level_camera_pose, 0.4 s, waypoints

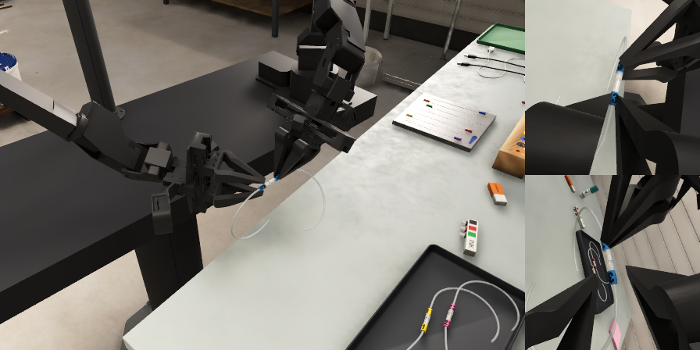R -9 418 491, 97 12 -19, 10 -98 -15, 28. L 31 410 520, -45 82 -35, -70 -8 71, 6. Camera 572, 0 63 78, 100 0 0
R498605373597512481510402485028 L508603380455582465430492571006

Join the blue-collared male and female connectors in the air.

R495605373596515477509403477028 L508603380455582465430492571000
